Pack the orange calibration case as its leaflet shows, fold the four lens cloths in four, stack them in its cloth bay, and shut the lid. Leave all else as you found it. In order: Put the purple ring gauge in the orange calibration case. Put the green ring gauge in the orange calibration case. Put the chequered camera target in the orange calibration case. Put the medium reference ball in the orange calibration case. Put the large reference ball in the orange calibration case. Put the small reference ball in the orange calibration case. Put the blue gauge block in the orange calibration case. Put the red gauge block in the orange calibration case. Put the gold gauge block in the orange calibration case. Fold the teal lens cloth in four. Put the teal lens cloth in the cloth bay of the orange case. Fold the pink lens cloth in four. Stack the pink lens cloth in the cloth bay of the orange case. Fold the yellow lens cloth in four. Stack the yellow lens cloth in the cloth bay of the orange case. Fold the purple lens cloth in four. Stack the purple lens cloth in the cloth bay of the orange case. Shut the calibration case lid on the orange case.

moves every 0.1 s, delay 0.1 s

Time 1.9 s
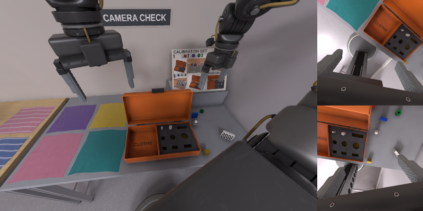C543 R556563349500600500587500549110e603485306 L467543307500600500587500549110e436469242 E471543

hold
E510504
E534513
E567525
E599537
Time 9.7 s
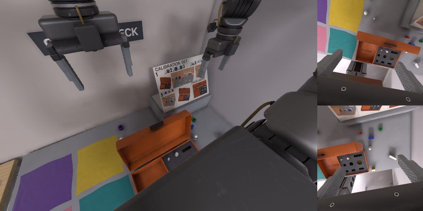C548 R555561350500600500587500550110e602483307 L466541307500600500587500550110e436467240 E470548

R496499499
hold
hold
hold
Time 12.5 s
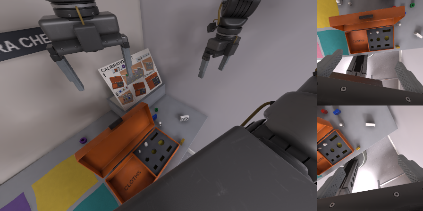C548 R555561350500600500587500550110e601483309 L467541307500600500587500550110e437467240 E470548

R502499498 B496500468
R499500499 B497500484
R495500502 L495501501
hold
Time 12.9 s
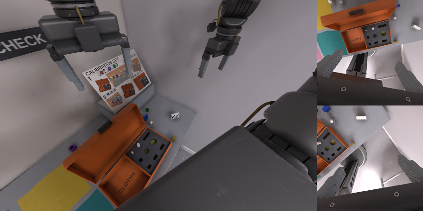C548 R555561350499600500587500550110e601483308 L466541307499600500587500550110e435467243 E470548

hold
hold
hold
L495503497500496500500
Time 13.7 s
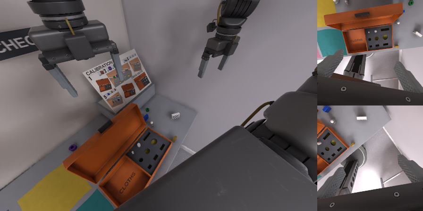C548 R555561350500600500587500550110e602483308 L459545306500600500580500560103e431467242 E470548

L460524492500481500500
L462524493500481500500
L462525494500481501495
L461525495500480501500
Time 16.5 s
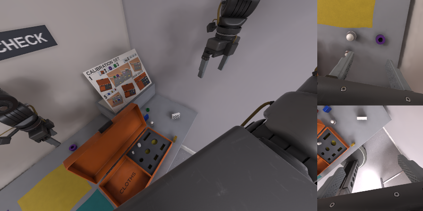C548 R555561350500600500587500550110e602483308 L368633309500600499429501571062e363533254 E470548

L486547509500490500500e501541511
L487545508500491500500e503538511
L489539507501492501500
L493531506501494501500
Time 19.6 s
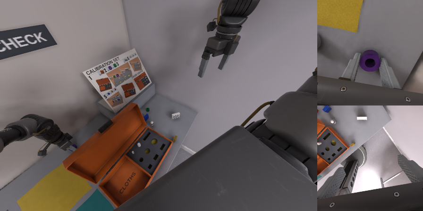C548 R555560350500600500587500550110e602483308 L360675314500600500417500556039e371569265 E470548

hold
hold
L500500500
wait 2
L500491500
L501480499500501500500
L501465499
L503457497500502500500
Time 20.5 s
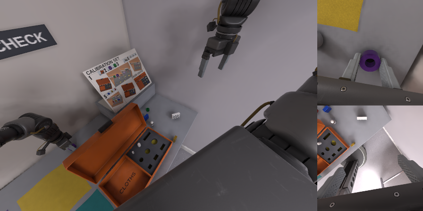C548 R555561350500600500587500550110e602483307 L360672315500600500417500556039e370567264 E470548

L504451497
L505451496499502500500
L506450496499504500500
L508451496499507500500
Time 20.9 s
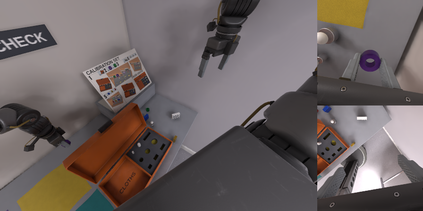C548 R555560350500600500587500550110e602483308 L362652313499600501419499558039e365550259 E470548

L511452495500510500500
L513452494500512500500
L516454493499512500500
L519455492499512499500
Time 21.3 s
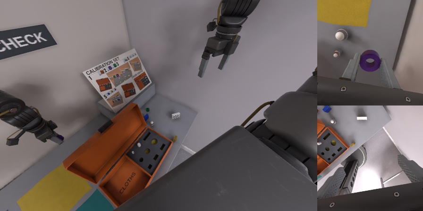C548 R555561350500600500587500550110e602483307 L366634311499600501428499569039e363537254 E470548

L522457492499512499500
L524458491500513500500
L527459491500513500500e505468493
L529462490499513500500
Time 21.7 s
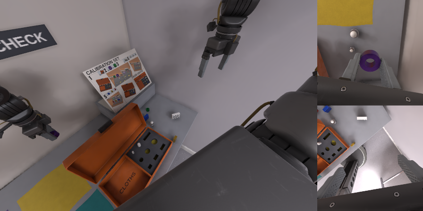C548 R555561350500600500587500550110e602483307 L373619309499600501438499579039e363528251 E470548

L533466490499515499500
L536471490499516499500
L539477491500517500500
L542481493500518500500
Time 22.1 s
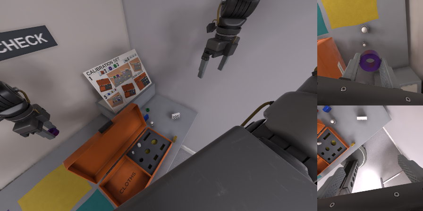C548 R555561350500600500587500550110e602483308 L385606305500600500455500589039e366518249 E470548

L544485495500518500500
L547487497499518499500
L548489498499517499500
L549490498500517499500
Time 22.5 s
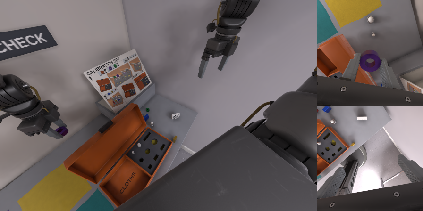C548 R555561350500600500587500550110e602483308 L402600303499600501477499597039e371513253 E470548

L549492498500516500500e524487518
L549495498500517500500e527488520
L549498497500517500500
L549502496500517499500
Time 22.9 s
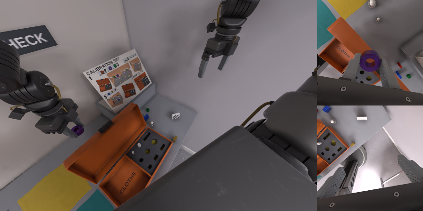C548 R555561350500600500587500550110e602483308 L421596302499600500500500600039e380508260 E470548

L547507494500515499500
L547511493500514499500
L546515493500513500500
L545518494500514500500
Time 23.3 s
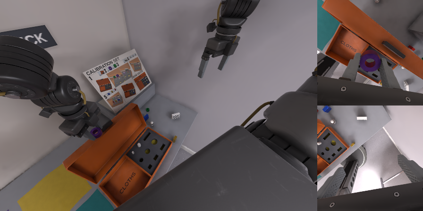C548 R555561350500600500587500550110e602483308 L440599300500600501521499598039e390508269 E470548

L544523496500515500500
L541527499500515500500
L533532505500514500500
L523535511500513499500e525524521
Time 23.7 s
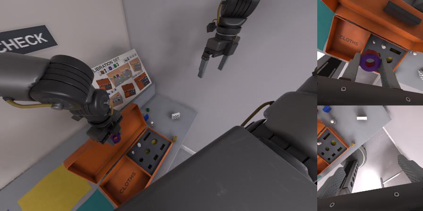C548 R555561350500600500587500550110e602483308 L459609298500600500542500591039e407515282 E470548

L515540515500510499500
L511543516500506499500
L508545514501504500500
L507546513501503500500
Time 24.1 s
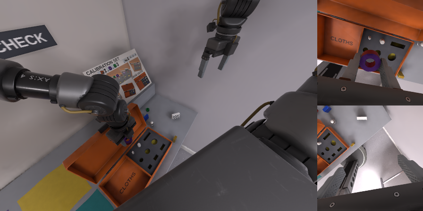C548 R555561350500600500587500550110e602483308 L464622303500600500552500586039e412523288 E470548

L506544511501503500500
L505539509500502500500
L503530507500502500500
L501521505
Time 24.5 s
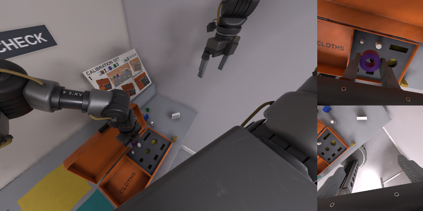C548 R555561350500600500587500550110e602483308 L467639307500600500555500584039e417537292 E470548

L500511502
hold
hold
hold
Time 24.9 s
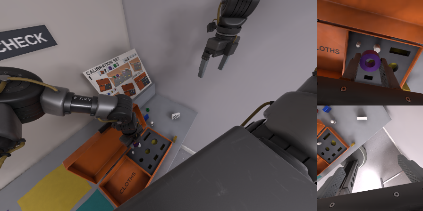C548 R555561350500600500587500550110e602483308 L468645309500600500556500583039e418542294 E470548

hold
L501502503
L503506507
L505511510
L506515512
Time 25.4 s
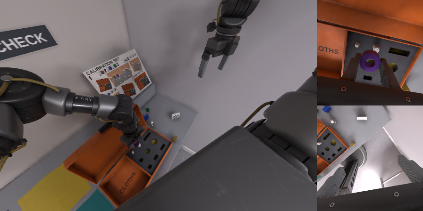C548 R555561350500600500587500550110e602483308 L468646310500600500556500583039e419543294 E470548

L505518509
L503519504
L500515500
L499510499
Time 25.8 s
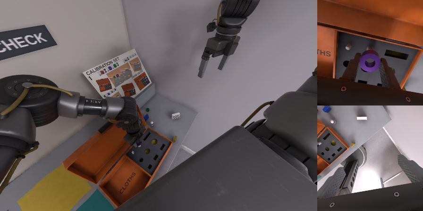C548 R555561350500600500587500550110e602483308 L470652313500600500556500583039e422548295 E470548

L499505500
L500502500
hold
hold
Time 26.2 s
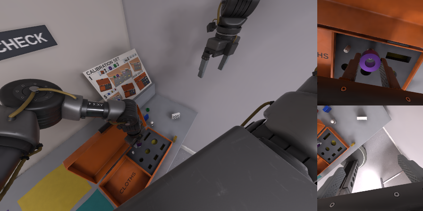C548 R555561350500600500587500550110e602483308 L470655313500600500556500583039e423550295 E470548

L500501500
L500503499
L500505499e499508500
Re500500500 L500506499e498512500
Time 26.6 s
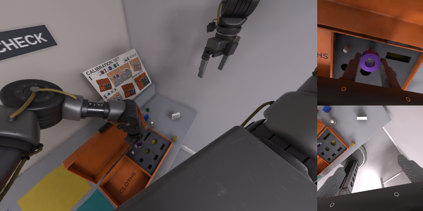C548 R555561350500600500587500550110e602483308 L470656313500600500556500583039e423552295 E470548

L500506500e498513501
L500506500
L500504501
L500506500e500508500
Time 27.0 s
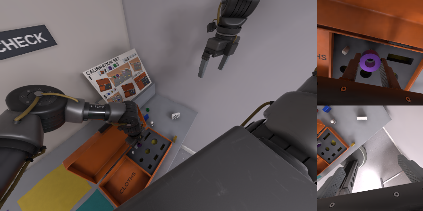C548 R555561350500600500587500550110e602483308 L470658313500600500556500583039e422555295 E470548

L501507499e498512499
L501506499e497514499
L501506499500500500500e498513499
L501506499
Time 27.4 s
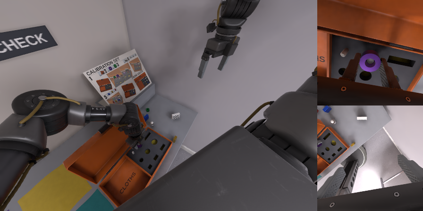C548 R555561350500600500587500550110e602483308 L470661313500600500556500583039e422559295 E470548

L501506499
L501506499
L501505499
hold
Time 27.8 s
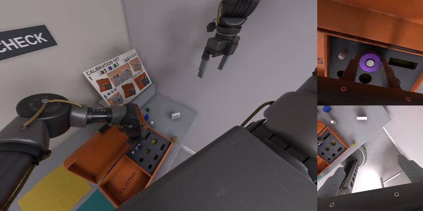C548 R555561350500600500587500550110e602483308 L470663313500600500556500583039e422561295 E470548

hold
hold
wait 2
L501501500
hold
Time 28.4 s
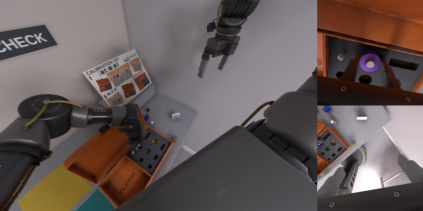C548 R555561350500600500587500550110e602483308 L470664313500600500556500583039e422562294 E470548

L501502500
hold
L501502500
L500500500
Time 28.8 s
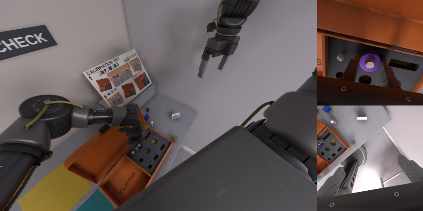C548 R555561350500600500587500550110e602483308 L470664313500600500556500583039e422562295 E470548

hold
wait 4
L501500499500500500517
hold
hold
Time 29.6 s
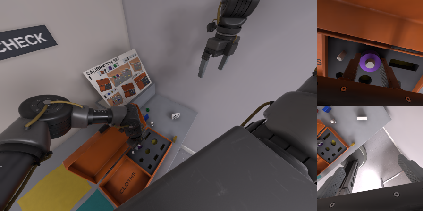C548 R555561350500600500587500550110e602483308 L470664313500600500556500583039e422562295 E470548

hold
hold
hold
L499495500
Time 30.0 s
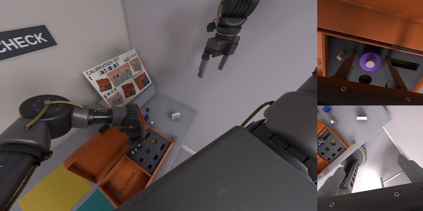C548 R555561350500600500587500550110e602483308 L470664313500600500556500583056e422562295 E470548

L499485500
L500472500
L500460499500499500500
L499462499
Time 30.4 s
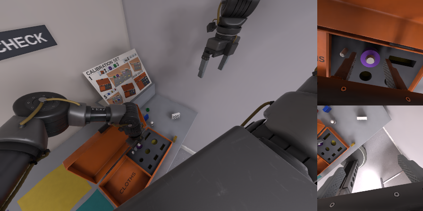C548 R555561350500600500587500550110e602483308 L470657313500600500556500583056e420556295 E470548

L499477500500499500500
hold
L500500500
hold
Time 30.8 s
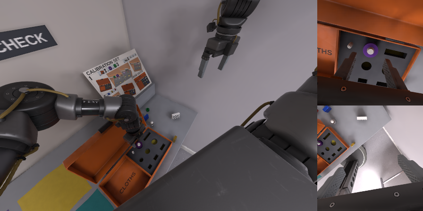C548 R555561350500600500587500550110e602483308 L470649313500600500555500584056e419551295 E470548

L500497499500499500500
L499482493500495500500
L497465487500492500500
L494455482500490500500
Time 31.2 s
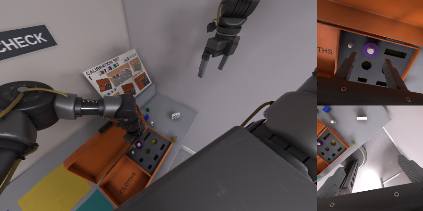C548 R555561350500600500587500550110e602483308 L470647312500600500553500585056e419550294 E470548

L492455478500489500500e486457491
L489456477499487499500e483456488
L486457477499484498500e475460484
L482458478498483497500
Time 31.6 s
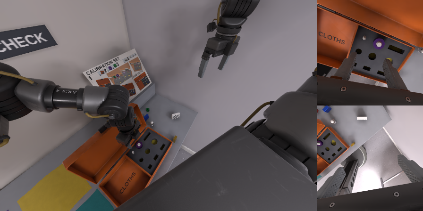C548 R555561350500600500587500550110e602483308 L467630305500600501540499592056e413535291 E470548

L478460478499483496500
L474461478499482496500
L472465477499482496500
L470469477498482497500
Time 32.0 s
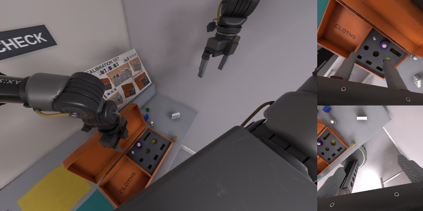C548 R555561350500600500587500550110e602483308 L459614296505600500518499598056e400524282 E470548

L468474478498481497500
L462480481499481496500
L457484484500482496500
L453487488500484497500
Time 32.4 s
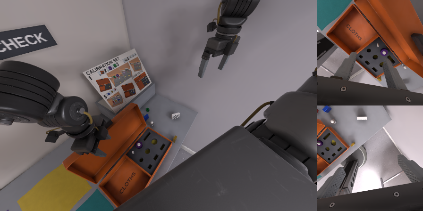C548 R555561350500600500587500550110e602483308 L447603288510600501493500600056e383518269 E470548

L451488491500484497500e459498451
L451490494501484497500e464501451
L450492497501484497500e466505451
L450495501501484497500e473503453
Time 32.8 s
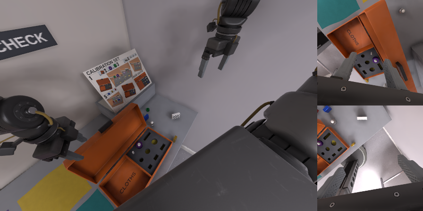C548 R555561350500600500587500550110e603483308 L428599284514599504471500596056e367518251 E470548

L450499504501483497500e479502457
L451505508501483497500e482506463
L452511511502483498500
L453517513502484498500
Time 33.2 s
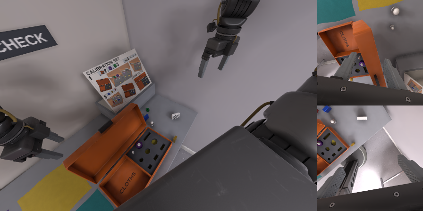C548 R555561350500600500587500550110e602483308 L409598286517598509451500587056e357520234 E470548

L456522514502484498500
L460527514502484498500
L464531512502483499500
L472536509502485499500
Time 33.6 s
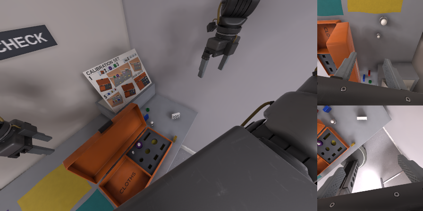C548 R555561350500600500587500550110e602483308 L390607291517597516431501572056e351531226 E470548

L481541505502487499500
L489546502501491499500
L494549501501494500500
L496551501501496500500
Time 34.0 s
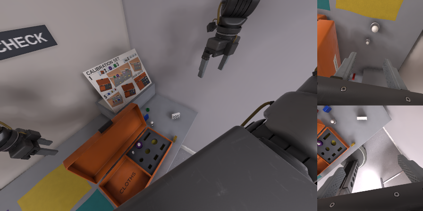C548 R555561350500600500587500550110e602483308 L383621293516597520421501561056e349539225 E470548

L497550500501497500500
L498548500500497500500
L499542500500497501500
L500532500
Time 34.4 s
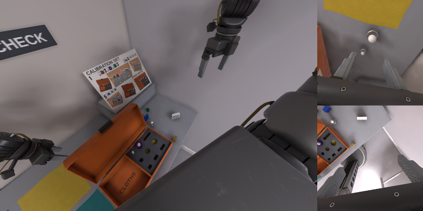C548 R555561350500600500587500550110e602483308 L381643293515597520418501557056e349553227 E470548

L501523500501499500500
L501512500
hold
hold
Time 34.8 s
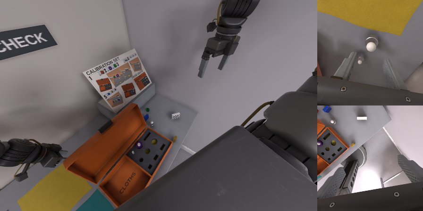C548 R555561350500600500587500550110e602483308 L381651293515597521417500556056e349557228 E470548

hold
hold
R501500500
R504502501500500501500
R509504502500500503500
